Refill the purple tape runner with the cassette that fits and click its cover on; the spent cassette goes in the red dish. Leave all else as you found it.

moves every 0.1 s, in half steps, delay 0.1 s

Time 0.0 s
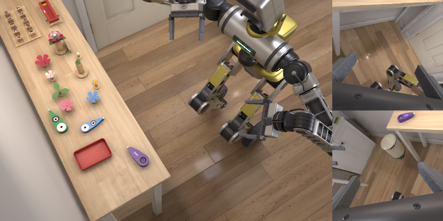C563 R525752451499561421413538531110e488768531 L575770377433564538521467592110e662786359

hold
B505500500
B516500500
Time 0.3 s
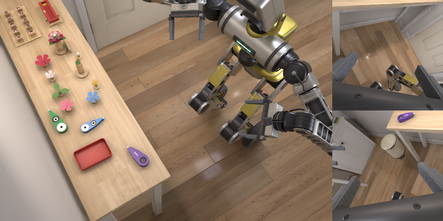C563 R525752451499561421413538531110e488768531 L575770377433564537521468592110e662786359

B532500500
B546500500
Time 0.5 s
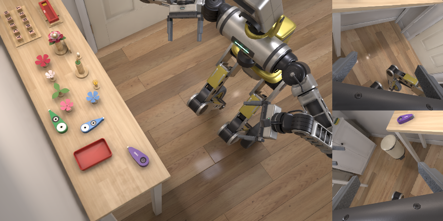C563 R522752448499561421413538531110e486768529 L572770374433564537521468592110e661786358

B554500500
B556500500
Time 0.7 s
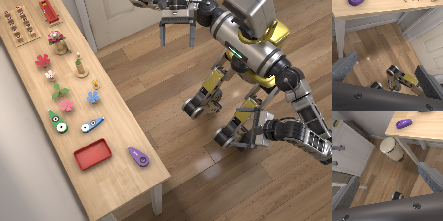C563 R514752441499561421413538531110e479768523 L564770367433564537520468592110e654786352

B553500500
B545500499
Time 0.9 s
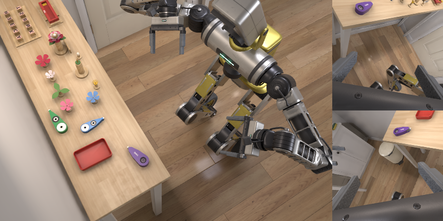C563 R503752431499561421413538531110e466768511 L553770357433564538521467592110e640786340

B531500499
B515500500
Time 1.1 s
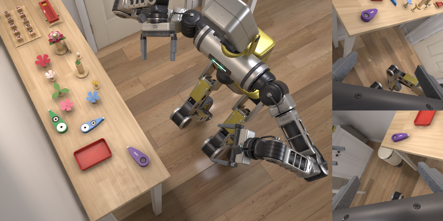C563 R497753426499562421413538531110e460768506 L547770352433564538521467592110e634786334

hold
hold
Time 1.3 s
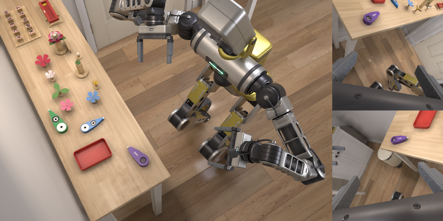C563 R496752425499561421413538531110e459768505 L546770351433564538521467592110e633786334

hold
hold
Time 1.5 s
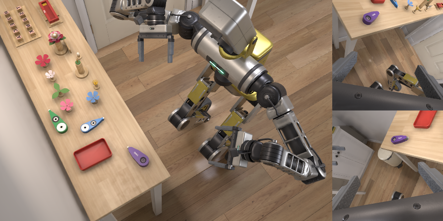C563 R497752426499561421413538531110e459768506 L547770352433564538521467592110e634786334

hold
R494514479502488504495 L474510499497506503494
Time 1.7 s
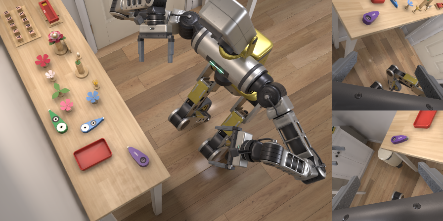C563 R497752426499561421413538531110e459768506 L547770352433564538521467592110e634786334

R487530454505476510487 L445522496492514506483
R479544433508466512500 L419534495489520509500
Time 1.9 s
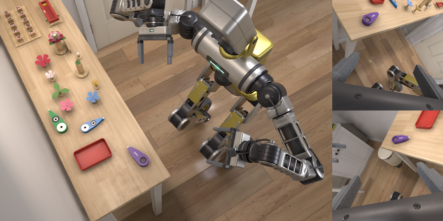C563 R496754423502562422411536527097e459769505 L543771351433564539524469592093e632787334

R478550425509460516492 L406540494488524511489
R477554421508458518500 L401542495488526511500
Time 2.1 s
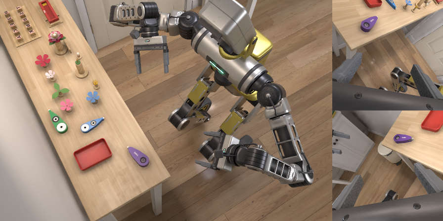C563 R493759415509565424406531515089e458773500 L534775351434563541533474591082e624790331

R475556419508458518493 L399542493487524512490
R475556419509458516500 L401540495487524512500
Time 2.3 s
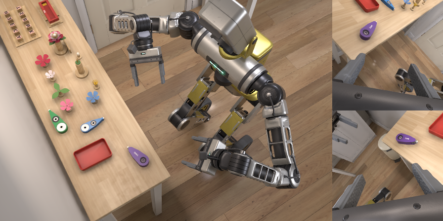C563 R490767404518569430403522497082e457779489 L520781350436562546545481588072e608795330

R475556419511456518491 L401542495487524512491
R474554418508456518500 L403544495487524512500
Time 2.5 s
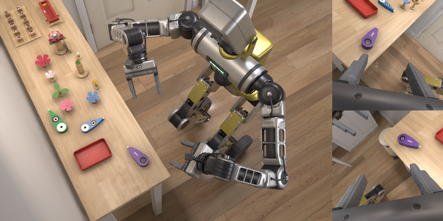C563 R488771398523572435403518486073e457780485 L512784350438562548551486585063e603796331

R472554419508458518493 L409546497489522512500
R474554421508458518500 L417552504492518509500
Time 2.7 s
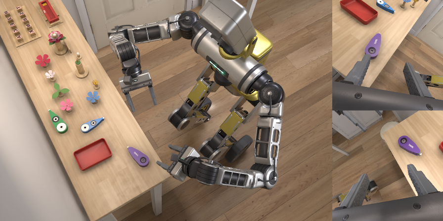C563 R486777389529576441405513470066e457782477 L502789349440562550559492580063e594797332

R474554421508458518492 L427556507493514507500
R473554422508458518500 L443550511495510506500
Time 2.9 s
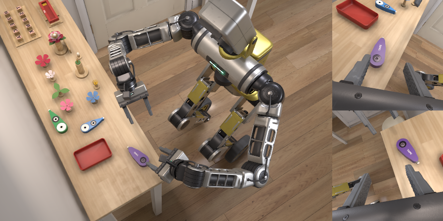C563 R482785378533581451412507453058e460782464 L491796350442562553566497575063e584799335

R473556425508460518500 L457540510496506504500
R476560433507464517500 L476524506497502503500
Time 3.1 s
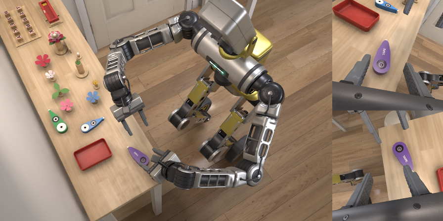C563 R479791370535584459420503440058e463780455 L486801351442561554568499573063e580800337

R481562446505472512500
R486556458505480510500
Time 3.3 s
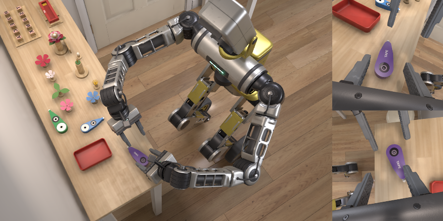C563 R477798364535587465428501431058e466780449 L485802352442561554568500573063e580801337

R491546471502486507497
R495526485500494506497
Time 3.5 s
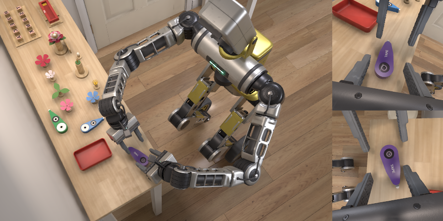C563 R477803360535588468432500427055e468780445 L486802351442561554568500574063e580801337

L500500500
R500498500500500500500
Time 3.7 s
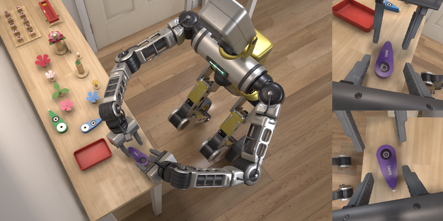C563 R476804360534589468432500427055e468780445 L485802351442561554568500574063e580801337

hold
hold
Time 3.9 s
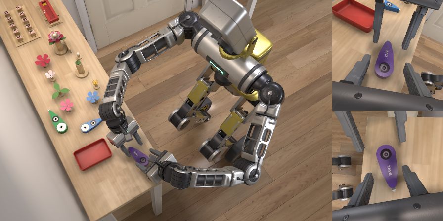C563 R476804360534588468432500426055e468780445 L485802351442561554568500574063e580801337

R501500499
hold
R500500500
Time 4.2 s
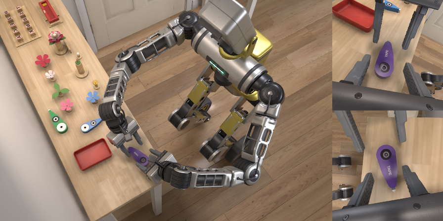C563 R476804360534588468432500426055e468780444 L486802351442561554568500574063e580801337

hold
R500502500 L500502500
R505512494504500504500 L495510503
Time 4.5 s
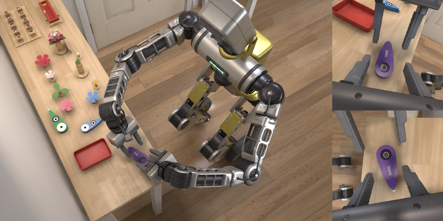C563 R476804360534588468432500427055e468780445 L486802351442561554568500574063e580801337

R512526487508500509500 L492522506
R515534484509498511500 L491530508499500499500
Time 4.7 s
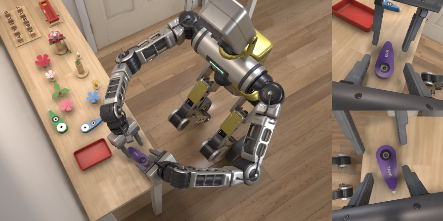C563 R478807359531590471432500426055e469780443 L485804352442561554568500574063e580802338

R513536485509498511500 L491534508
R508534491507500507500 L492534506500498500500
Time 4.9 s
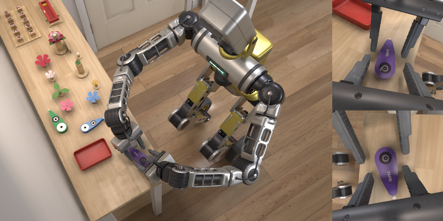C563 R479811357528592474433500426055e471780440 L483808353442562553568500574063e580803338

R505532494 L496530502
R501524499501500501500 L499522501
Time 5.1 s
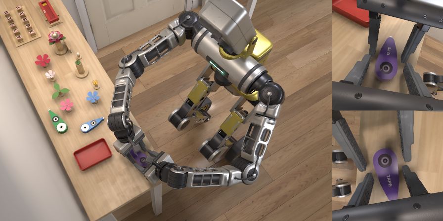C563 R480814356527593476433500426055e472781439 L483811353442562553567500574063e580804339

R500516500 L500514500
R500508500 L500508500
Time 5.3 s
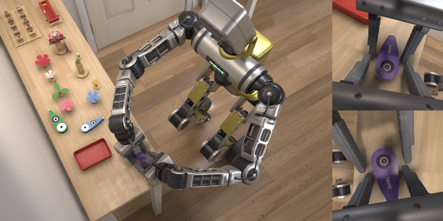C563 R480816356527593476433500426055e472782439 L483812353442562553567500574063e580805339

R500506500
L500502500
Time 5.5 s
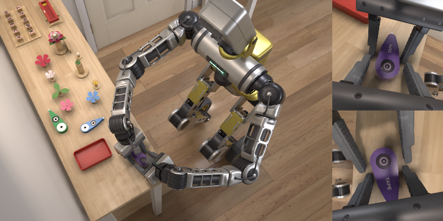C563 R480817356527593476433500426055e472782439 L483813353442562553567500574063e580805339

hold
R500498500500500500460 L500500500500500500460
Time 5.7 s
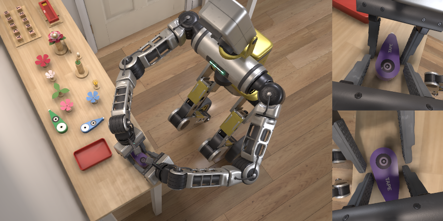C563 R480817356527593476433500426055e472782439 L483813353442562553567500574063e580805339

R500498500500500500460 L500500500500500500460
R500500500500500500460 L500500500500500500460
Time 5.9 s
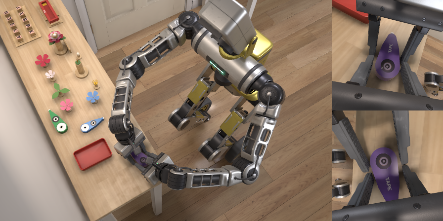C563 R480817356527593476433500426041e472782439 L483813353442562553567500574044e580805339

R501500501500500500490 L501500499500500500490
R500500500500500500490 L500500500500500500490
R500500500500500500490 L500500500500500500490
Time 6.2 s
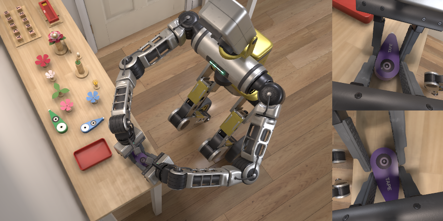C563 R480817356527593476433500426040e472782439 L483813353442562553567500574044e581805339

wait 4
R500504500
R500510500
R500516500
R500524500 L500498500
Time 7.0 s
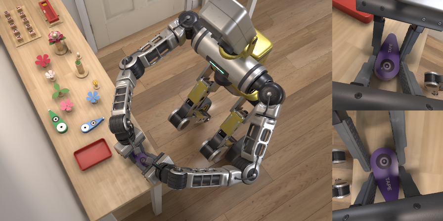C563 R480817356527593476433500426040e472782439 L483813353442562553567500574044e581805339

R500528500 L500496500
R500534500 L500492500
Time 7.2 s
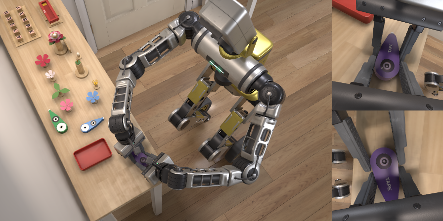C563 R480817356527593475433500426040e472782440 L483813353442562553567500574044e581805339

R500536500 L500488500
R500538500 L500482500
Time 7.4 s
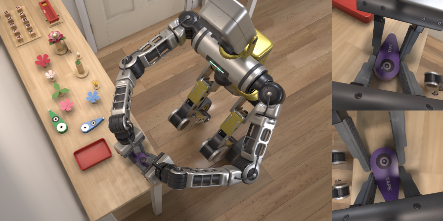C563 R480817356528593474433499426040e472783440 L483813353442562552567500574044e580805339

L500478500
L499472501
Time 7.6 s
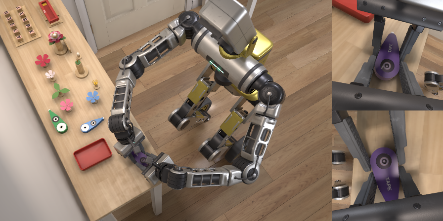C563 R480817356528592474433499426040e472783440 L483813353442563552567500574044e580805339

R499538501
hold
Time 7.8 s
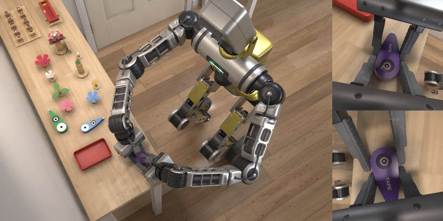C563 R480817356528592474433499426041e472783440 L483813353443564552567500574044e580804339

hold
L497480500
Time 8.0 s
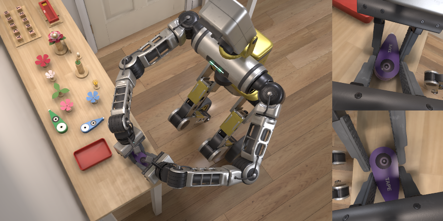C563 R480817356528592474433500426040e472783440 L483812353443564552567500574044e580804339

hold
hold
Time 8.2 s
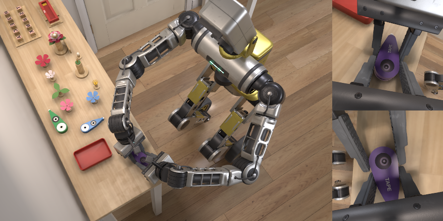C563 R480817356528592474433500426040e472783440 L483811353442563552567500574044e580804339

R499530501 L500492500
R499522501 L500498500
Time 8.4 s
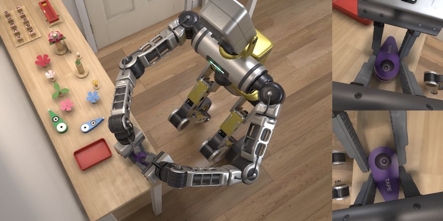C563 R480817356528592474433500426040e472783440 L483810353442563552567500574044e580804339

R499514501 L499504499e498508506
R499506501504502504516 L499508499
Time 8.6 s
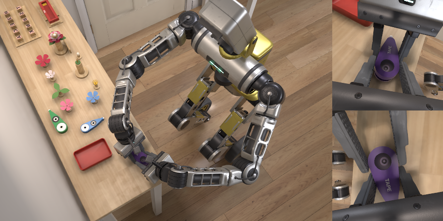C563 R480817356528593474433500426040e472783440 L483810353442562553567500574044e580804339

R499504501 L499510499
R501500501 L500508500
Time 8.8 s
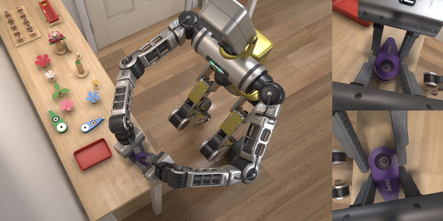C563 R480817356527593475433500426056e472782440 L483811353442561553567500574044e580805340

R501498501 L503502500
R500494500500500500500 L501498499
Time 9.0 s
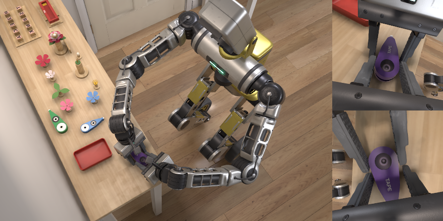C563 R480817356526593476433500426056e472782439 L483811353441561553567500574044e580805340

R500484500 L500488500
R500476500 L500476500
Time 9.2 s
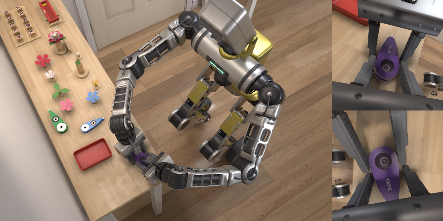C563 R480816356526593476433500426056e472781439 L483810353442562553567500574044e580804339

R497472503496500496500 L508470494
R493474505492500491500 L517472483
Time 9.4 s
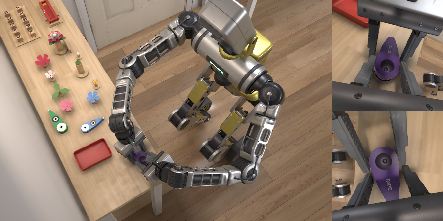C563 R480814356526593476433500426056e472781439 L483808353442562553567500574044e579804339

R495474503486500485500 L535478464
R500474500482500481500 L546484448500496500500
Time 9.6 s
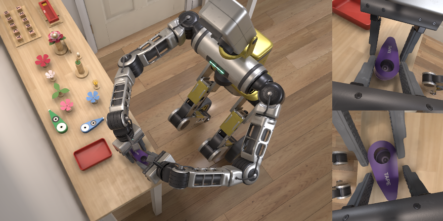C563 R479810357531591472433500426056e470781442 L486804351442562553567500574044e582802337

R507476495482500478500 L532492440500486500500
R512480489480500477500 L504496442500478500500
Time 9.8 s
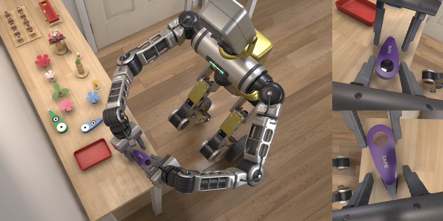C563 R479807357537586466432500426056e469782444 L491803344440562551565500576044e586801335

R516486485479500476500 L475498443500470500500
R519486485479498476500 L458496444499464501500
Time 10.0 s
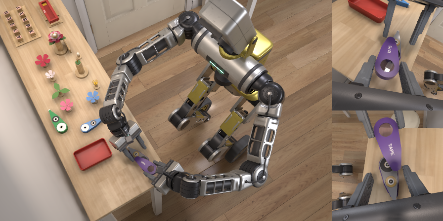C563 R481805355544580459432500426056e469785445 L490803338436562546558500581044e586800335

R516488485480500480500 L459498459500468500500
R512492489485500484500 L468500466500474500500
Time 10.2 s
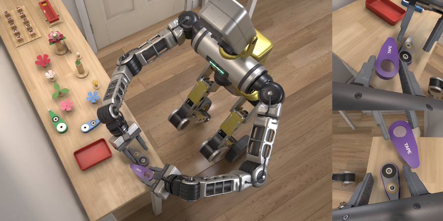C563 R483804354551572454433500426056e469788446 L485802333431562537547500588044e584799335

R507496495492500491500 L482500481500484500500
hold
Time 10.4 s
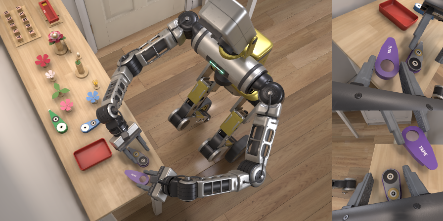C563 R484803353554568451433500426056e469789446 L483802330428562532541500591044e584799335

L500500500
R500500500
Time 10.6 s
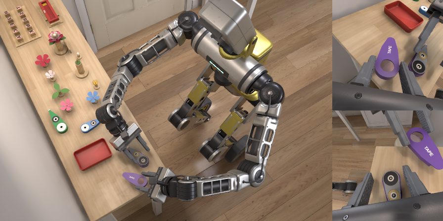C563 R484803353555567450433500426056e469790447 L482802329427562530538500592044e584799335

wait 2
R503510497
R505520494
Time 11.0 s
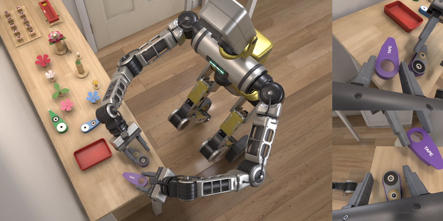C563 R484804352555567450433500426056e469790447 L482802329427562530539500592044e584799335

R507528493
R507530493
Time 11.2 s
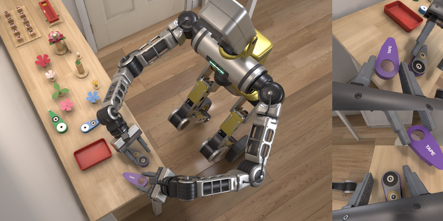C563 R485806352555567450433500426056e470791446 L482802329427562530539500592044e584799335

R504530496499500501500
R501526499
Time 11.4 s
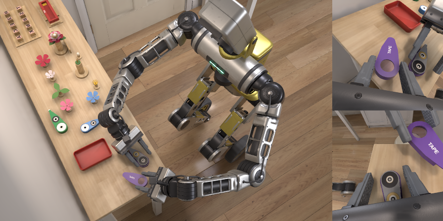C563 R485810351555567450433500426056e471793446 L482802329427562530539500592044e584799335

R500518500
R500514500e505512497
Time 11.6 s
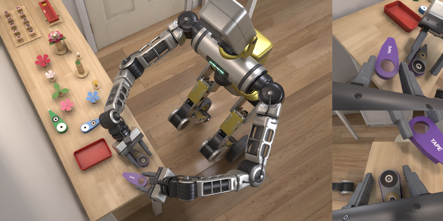C563 R485811351555567450433499426056e471793446 L482802329427562530539500592044e584799335

R500508500
R500504500
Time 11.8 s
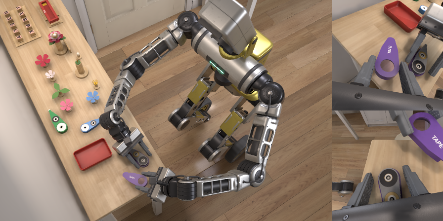C563 R485813351555567450433500426056e471795446 L482802329427562530539500592044e584799335

hold
R500502500500500500475
